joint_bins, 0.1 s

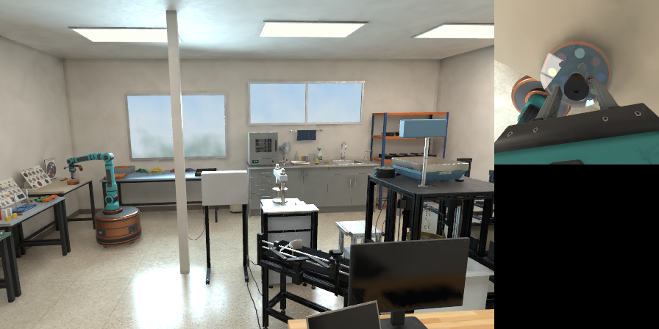R joints 24 -5 106 0 80 128, 556 -216 106, 0 0 -100, 47 -88 0, 58. Base. Camera -446 4394 897, -33 -93 -16, -94 33 -1

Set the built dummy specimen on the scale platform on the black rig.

127 129 127 126 130 115 133 128 128 128
